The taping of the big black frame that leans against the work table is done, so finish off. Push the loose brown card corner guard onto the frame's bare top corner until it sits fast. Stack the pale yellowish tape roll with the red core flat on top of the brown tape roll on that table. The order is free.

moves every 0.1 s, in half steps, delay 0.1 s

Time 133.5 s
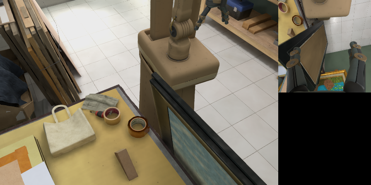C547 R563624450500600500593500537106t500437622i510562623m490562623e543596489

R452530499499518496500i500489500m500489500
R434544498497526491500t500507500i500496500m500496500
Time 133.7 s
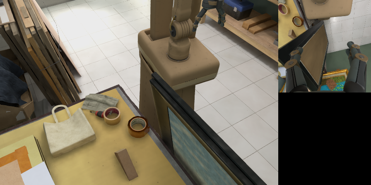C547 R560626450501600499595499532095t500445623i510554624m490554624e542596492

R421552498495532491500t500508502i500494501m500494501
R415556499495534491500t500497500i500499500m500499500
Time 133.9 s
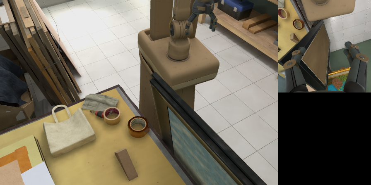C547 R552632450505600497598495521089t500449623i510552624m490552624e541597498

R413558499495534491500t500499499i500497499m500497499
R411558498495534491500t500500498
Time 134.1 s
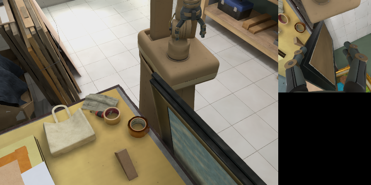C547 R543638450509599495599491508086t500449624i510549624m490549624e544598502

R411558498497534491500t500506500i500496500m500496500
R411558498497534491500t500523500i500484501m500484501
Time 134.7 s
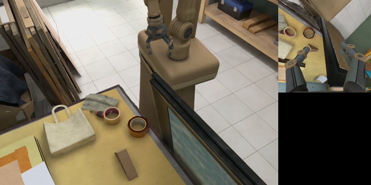C547 R514658451518597485593478470074t500455623i510544624m490544624e547597493

R413558501497534493500
R413558501497534491500
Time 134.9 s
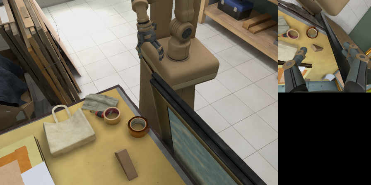C547 R504664451519596480587474458081t500452622i510547623m490547623e541596488

R413558499497534491500
R413560499497534493500
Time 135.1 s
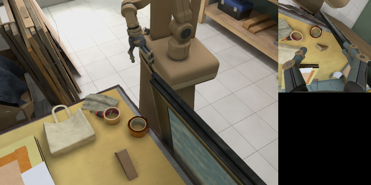C547 R495670451520595476580470448082t500452622i510548623m490548623e532598484

R413560499497536493500
R415558499495536491500
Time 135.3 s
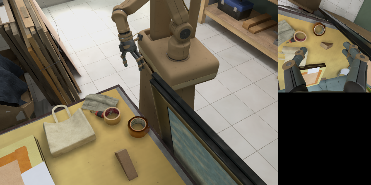C547 R485677451520594472571467438082t500451622i510548623m490548623e522600482

R415558499495534491500
R413560499497534491500
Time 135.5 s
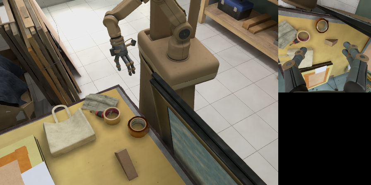C547 R476683451520592468560462430082t500451622i510548623m490548623e513605481

R417558497497534493500
R421554498497532493500
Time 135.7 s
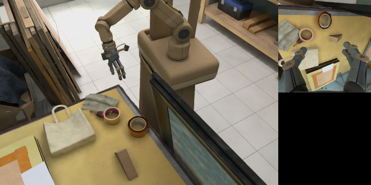C547 R466690451520591464549459423082t500451622i510548623m490548623e504612481

R438544498497526493500
R458532497498518498500
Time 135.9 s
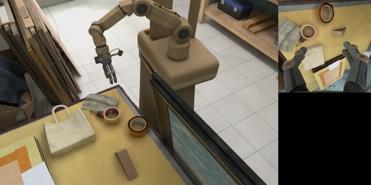C547 R458695451518590461539457419082t500451622i510548623m490548623e497620481

R476518498500510500500
hold
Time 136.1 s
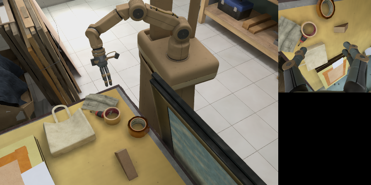C547 R454698451517590459534456417082t500451622i510548623m490548623e494625481

hold
hold
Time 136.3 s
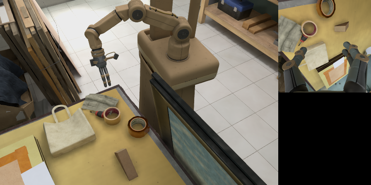C547 R454699451516590459533456416082t500451622i510548623m490548623e493626482

hold
R501500496
R501500494
hold
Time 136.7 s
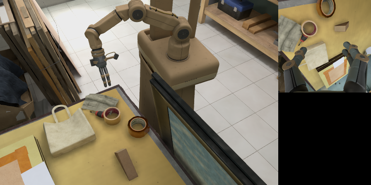C547 R454699451516590459533456416082t500451622i510548623m490548623e493626481

hold
hold
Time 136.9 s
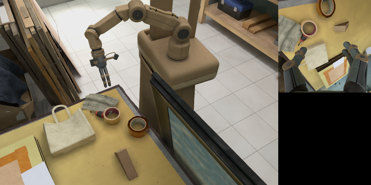C547 R454699451516590459533456416082t500451622i510548623m490548623e493626481

R502502498
R502512498e500512502
R502524498e500526502
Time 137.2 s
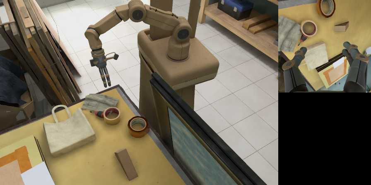C547 R454699451516590459533456417082t500451622i510548623m490548623e493626481

R500532498e500536502
R500542498e498542502
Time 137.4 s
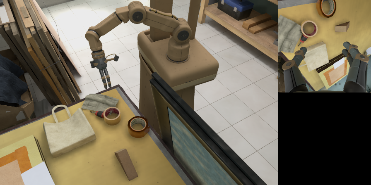C547 R454702451516590459533456417082t500451622i510548623m490548623e493629481

R502552498e496546501
R502550498e498544502
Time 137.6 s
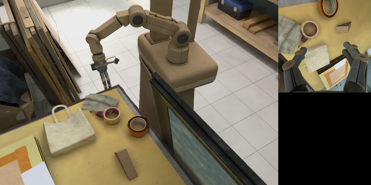C547 R454706451516590459533456417082t500451622i510548623m490548623e493634481

R500542498e500542500
R500540498e500542500
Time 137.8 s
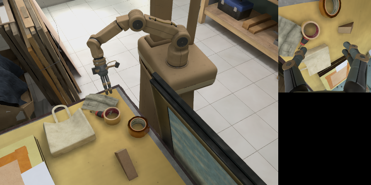C547 R454712451516590459533456417082t500451622i510548623m490548623e492639481

R502540498e500542500
R502540498e500542502
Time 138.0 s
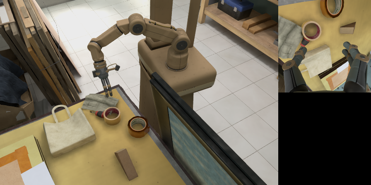C547 R454717451516590459533456417082t500451622i510548623m490548623e492643481

R500544498e500544502
R500544498e498544502
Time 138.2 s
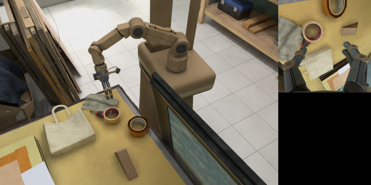C547 R454721451516590459533456417082t500451622i510548623m490548623e493648481

R500540498e500542502
R500542498e500542502
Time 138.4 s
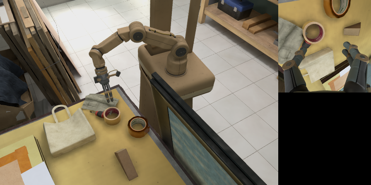C547 R454726451516590459533456417082t500451622i510548623m490548623e492653481

R502540498e500540502
R502540498e500540502
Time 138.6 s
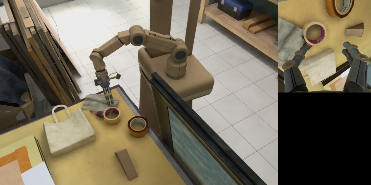C547 R454731451516590459533456417082t500451622i510548623m490548623e492658481

R500540498e500542502
R500540498e500542502
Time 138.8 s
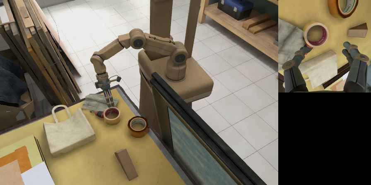C547 R454736451516590459533456417082t500451622i510548623m490548623e493662481

R502534498e502538502
R502524498e502532502
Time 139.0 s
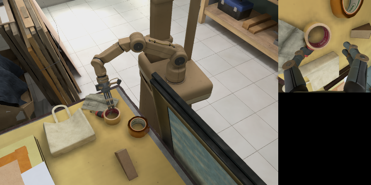C547 R454740451516590459533456417082t500451622i510548623m490548623e492667481

R500512498
hold
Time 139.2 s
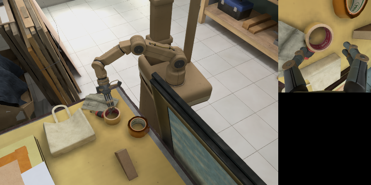C547 R454743451516590459533456417082t500451622i510548623m490548623e493671481

hold
hold
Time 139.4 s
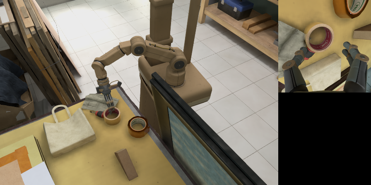C547 R454743451516590459533456417082t500451622i510548623m490548623e493671481

hold
R504518501500502500500
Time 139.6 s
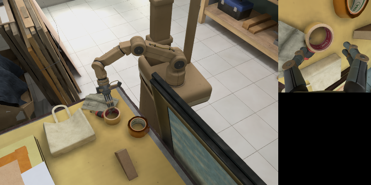C547 R454743451516590459533456417082t500451622i510548623m490548623e493671481

R506536501500504500500
R504548499
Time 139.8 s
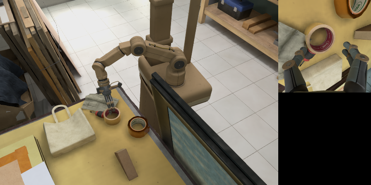C547 R454746451516590459532456416082t500451622i510548623m490548623e493671481

R502554498
R502550498
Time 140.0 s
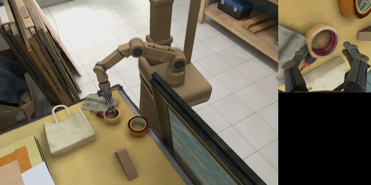C547 R454752451516590459532456416082t500451622i510548623m490548623e492673481

R502540498
R500528498
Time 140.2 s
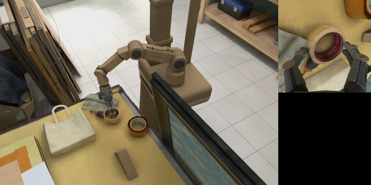C547 R455757451516590459532456416082t500451622i510548623m490548623e490677481

R500518500
R500514498
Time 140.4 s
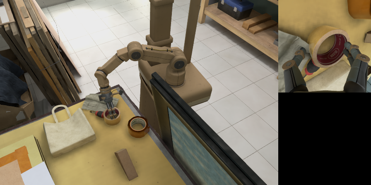C547 R454759451516589458532455416083t500452622i510550623m490550623e489678481

Rt500498500i500497501m500497501
Rt500497500i500496501m500496501
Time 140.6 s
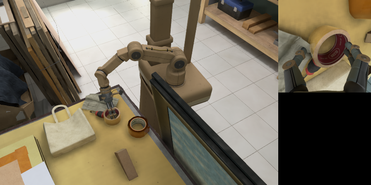C547 R454759452515590458532456416084t500454622i510552622m490552622e489679481

Rt500496500i500495501m500495501
Rt500492499i500497501m500497501
R503514492504500501500t500488500i500501502m500501502
R504518488506500503500t500486499
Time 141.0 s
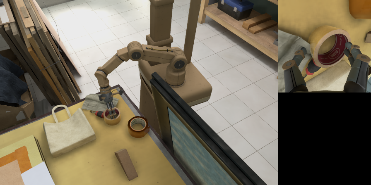C547 R454759452515590459532456416084t500453622i510551622m490551622e489679481

R504518486508500501500t500485498i500501502m500501502
R507520483510500502500t500484497i500501501m500501501
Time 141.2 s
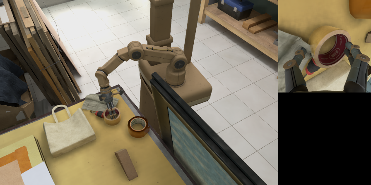C547 R454759451514590459532457416085t500453624i510553623m490553623e490678480

Rt500483496i500502501
Rt500483495m500502500
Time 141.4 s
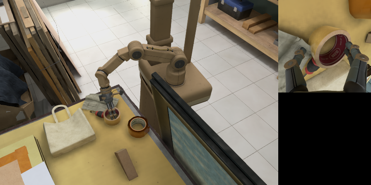C547 R455759451514591461532458415088t500450624i510553623m490553624e490677480

hold
Rt500484495
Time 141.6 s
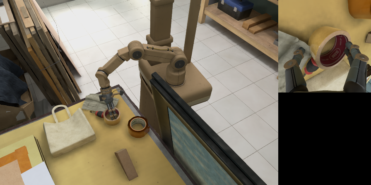C547 R455759451514591461532458415091t500448623i510553624m490553624e490677480

Ri500503500m500502500
Rt500485495
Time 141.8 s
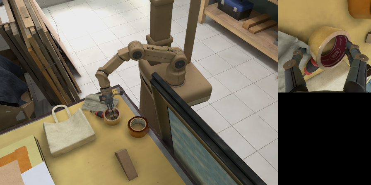C547 R455759450514591461532458415092t500447623i510553624m490554624e490677479

Rt500485494m500502499
R504522490t500484494i500503500
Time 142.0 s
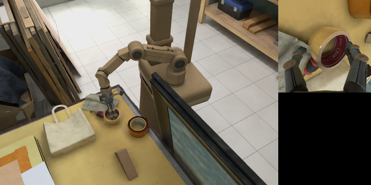C547 R455759450514591461532458415092t500447623i510553624m490554624e490677479

hold
hold
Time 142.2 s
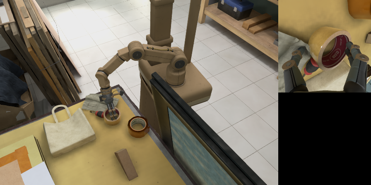C547 R455759450514591461532459415094t500446622i510554623m490554623e490677479

Rt500486496
hold
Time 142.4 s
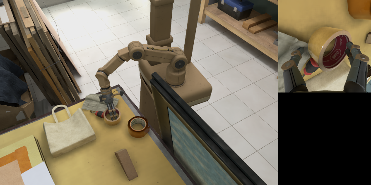C547 R455759450514591461532459415095t500445622i510554623m490555623e490677479

hold
hold
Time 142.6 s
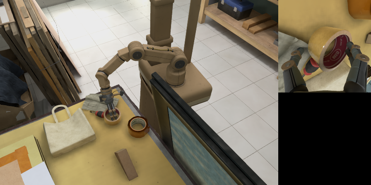C547 R455759450514591462532459415096t500445622i510555623m490555623e490677479

R501520494t500488497
Rm500497501
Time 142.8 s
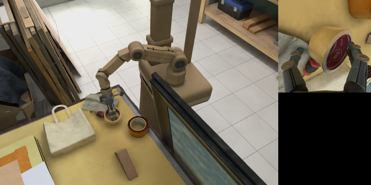C547 R455759449513592463532461414099t500443621i510557623m490557622e490677478

Rt500490498i500497501
Ri500497501m500497502
